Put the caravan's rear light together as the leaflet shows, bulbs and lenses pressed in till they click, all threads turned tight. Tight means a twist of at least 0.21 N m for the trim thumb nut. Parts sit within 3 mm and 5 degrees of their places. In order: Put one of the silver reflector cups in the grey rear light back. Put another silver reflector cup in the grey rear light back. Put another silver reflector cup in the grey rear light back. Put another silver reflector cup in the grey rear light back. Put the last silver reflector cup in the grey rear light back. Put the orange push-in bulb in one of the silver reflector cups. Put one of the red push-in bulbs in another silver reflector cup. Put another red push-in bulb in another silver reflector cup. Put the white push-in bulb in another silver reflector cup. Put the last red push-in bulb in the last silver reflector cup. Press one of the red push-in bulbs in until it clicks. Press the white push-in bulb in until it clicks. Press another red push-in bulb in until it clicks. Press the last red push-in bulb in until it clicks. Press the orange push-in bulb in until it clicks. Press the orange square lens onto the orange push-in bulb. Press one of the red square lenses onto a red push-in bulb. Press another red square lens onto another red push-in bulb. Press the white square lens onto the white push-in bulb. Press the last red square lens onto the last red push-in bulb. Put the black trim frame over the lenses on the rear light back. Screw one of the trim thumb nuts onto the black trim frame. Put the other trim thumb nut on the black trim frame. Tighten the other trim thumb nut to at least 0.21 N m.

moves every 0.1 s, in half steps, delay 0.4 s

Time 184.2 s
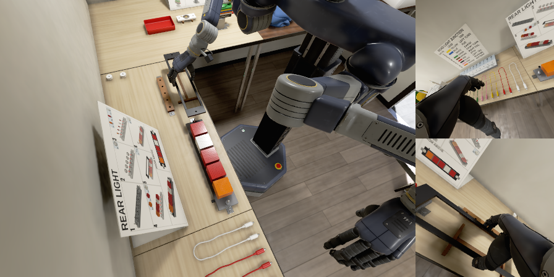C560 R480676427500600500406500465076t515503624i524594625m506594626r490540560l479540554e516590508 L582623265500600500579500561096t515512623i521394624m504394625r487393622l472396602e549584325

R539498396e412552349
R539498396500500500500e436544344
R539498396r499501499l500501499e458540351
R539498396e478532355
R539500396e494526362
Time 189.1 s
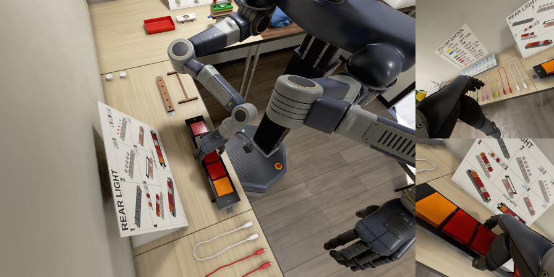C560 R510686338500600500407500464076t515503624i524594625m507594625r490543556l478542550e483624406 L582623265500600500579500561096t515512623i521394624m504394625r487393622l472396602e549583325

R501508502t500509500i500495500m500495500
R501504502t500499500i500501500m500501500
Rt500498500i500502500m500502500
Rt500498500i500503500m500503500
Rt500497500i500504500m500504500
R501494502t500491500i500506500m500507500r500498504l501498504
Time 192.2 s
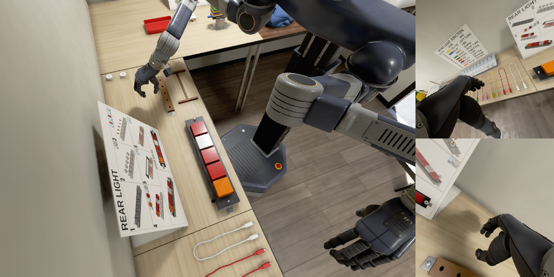C560 R441675411500600500405500470034t515522625i524571625m507571626r490540566l479539559e491605492 L582623265500600500579500561096t515512623i521394624m504394625r487393622l472396602e549583325

R428500578501504502500e503508503
R431504574
R435510571500502500500
R439518565
R448528555e486534484
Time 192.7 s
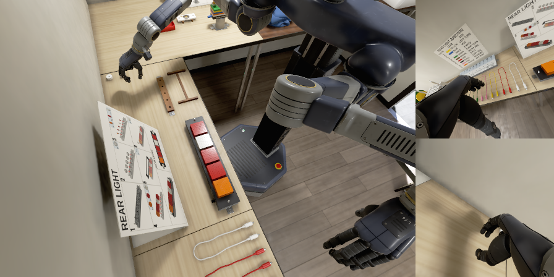C560 R421676433501600500404500473034t515522625i524571625m507571626r490540566l479539559e496604497 L582623265500600500579500561096t515512623i521394624m504394625r487393622l472396602e549584325

R465536538
R482536521
R495524508
R500506504
hold
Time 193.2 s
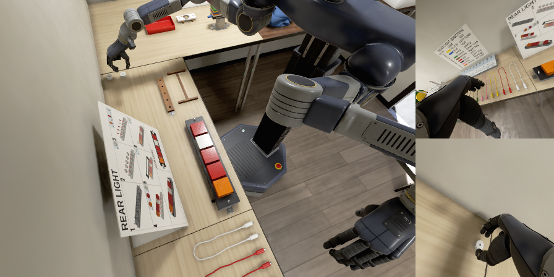C560 R403680451501600499403501474034t515522625i524571625m507571626r490540566l479539559e495611496 L582623265500600500579500561096t515512623i521394624m504394625r487393622l472396602e549583325

hold
hold
hold
hold
R505496496
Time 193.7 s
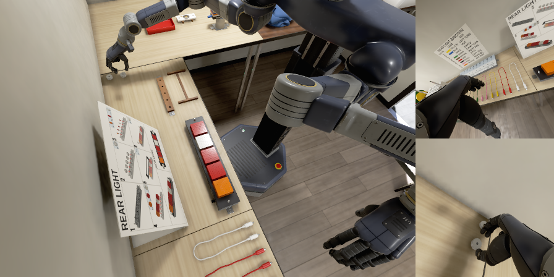C560 R400686454500600500403500474034t515522625i524571625m507571626r490540566l479539559e494616494 L582623265500600500579500561096t515512623i521394624m504394625r487393622l472396602e549583325

hold
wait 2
R502512499
R502526499
R502532499
R502530499t500506500i500495500m500495500
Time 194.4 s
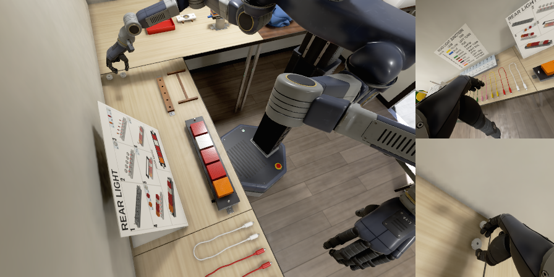C560 R400686454500600500403500474034t515522625i524571625m507571626r490540566l479539559e494615494 L582623265500600500579500561096t515512623i521394624m504394625r487393622l472396602e548583325

R504518499m500494500
R504506499t500506500i500494500m500494500
Rt500506500i500494500m500494500
Rt500501500i500494500m500499500
Rt500502499i500499500m500498499
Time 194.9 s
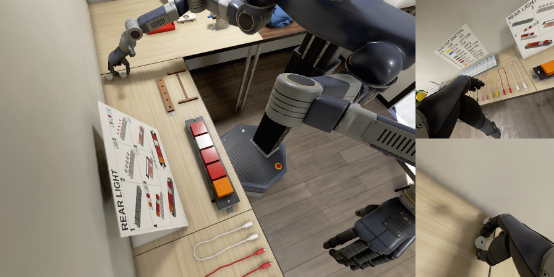C560 R400692454500600500403500474032t515523625i524570626m507570626r490540566l479539559e493620493 L582623265500600500579500561096t515512623i521394624m504394625r487393622l472396602e548583325

Rt500509498i499497499m499495498r500501499l500500499
Rt501516496i499495498m499493497r500500497l501500497
Rt501518495i499493498m499492497
Ri499492498m500491497r500500497l501501497
R502498499r500500497
